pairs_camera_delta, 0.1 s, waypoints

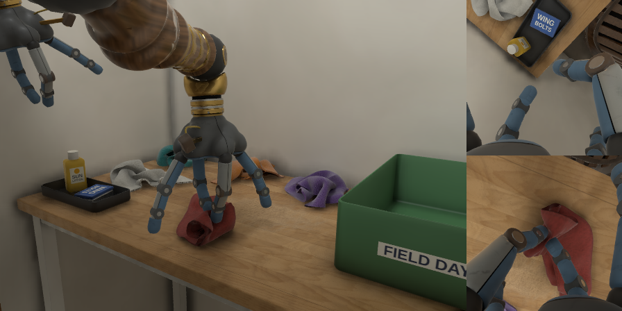R -35 105 728, 6 99 15, -49 -10 86, 1, tips 0 -6 180, 116 0 177, 0 14 176, -115 0 177. L -409 -124 828, 14 88 45, 75 20 -63, 41, tips 0 30 179, 146 0 158, 0 -30 179, -144 0 160. Base. Camera 339, 0 -97 -25

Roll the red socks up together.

R: position x=-2 y=-7 z=+6 rotation rx=-3.0 ry=+2.3 rz=-0.5 grip=-1 thumb thumb_x=+0 thumb_y=+25 thumb_z=-18 index index_x=+0 index_y=+0 index_z=+0 middle middle_x=+0 middle_y=-29 middle_z=-19 ring ring_x=+0 ring_y=+0 ring_z=+0 | L: position x=+0 y=+0 z=+0 rotation rx=+0.1 ry=+0.3 rz=+0.0 grip=-1 thumb thumb_x=+0 thumb_y=+0 thumb_z=+0 index index_x=+0 index_y=+0 index_z=+0 middle middle_x=+0 middle_y=-1 middle_z=+0 ring ring_x=-3 ring_y=+0 ring_z=-3 | base forward=+0 left=+0 turn_left=+0.0
